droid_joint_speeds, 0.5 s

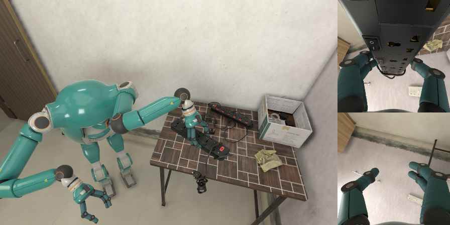R joints 67 62 -39 129 28 -64 -62, 578 -113 106, 77 36 -53, -59 72 -38, 66, tips 0 -42 146, 12 41 147, -12 41 147. L joints 135 -1 87 106 106 91 32, 588 407 283, 56 17 -81, -29 96 -1, 62, tips 0 39 146, 12 -40 146, -12 -40 146. Torso joints 354. Camera 977 -9 972, -63 37 -68, 51 86 0

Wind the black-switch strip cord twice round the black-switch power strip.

[0.00, 0.00, 0.00, 0.00, 0.00, 0.00, 0.00, 0.48, 0.000, 0.000, 0.000, 0.000, 0.000, 0.000, 0.000, 0.000, 0.000, -0.27, -0.19, 0.23, 0.24, 0.33, -0.23, -0.07, 0.63, 0.000, 0.000, 0.000, 0.000, 0.000, 0.000, 0.000, 0.000, 0.000, -0.001]
